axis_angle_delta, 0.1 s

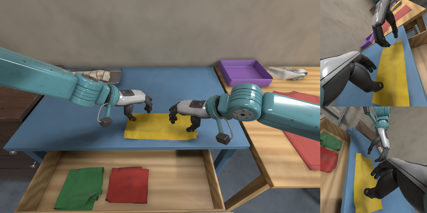R 504 -73 859, 13 14 -98, 54 82 19, 43, tips 15 18 124, 21 76 125, 4 76 125. L 553 72 859, 13 -13 -98, -57 80 -18, 44, tips 15 -17 124, 21 -76 126, 4 -76 125. Base. Head 0 46. Camera 187 0 1272, 70 0 -72, 0 -100 0

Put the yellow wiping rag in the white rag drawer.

right position: 0.3 1.5 -0.2; rotation: -0.25 0.19 0.95 7.9; thumb: 0.0 0.0 0.0; index: 0.0 0.0 0.0; middle: 0.0 0.0 0.0
left position: 1.1 -1.5 -0.1; rotation: 0.18 0.12 -0.98 8.2; thumb: 0.0 0.0 0.0; index: 0.0 0.0 0.0; middle: 0.0 0.1 0.0
base: 0.0 0.0 0.0
